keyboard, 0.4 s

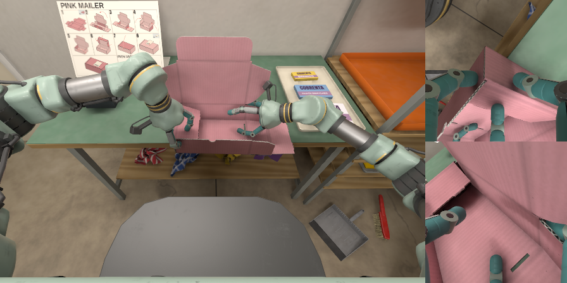R 92 472 477, -80 47 37, 59 74 34, 81, tips 0 -49 147, 42 24 146, -42 24 147. L -106 455 385, 15 97 18, -88 5 46, 46, tips 0 31 145, 29 -16 145, -26 -13 145. Base. Head 0 52. Camera 526, 0 79 61, 100 0 0

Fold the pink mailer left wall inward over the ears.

R> z21 L> d1 f20 s4 k9 e3 j5 x2 thumb 0 0 1 index 3 -2 1 middle -4 -2 2
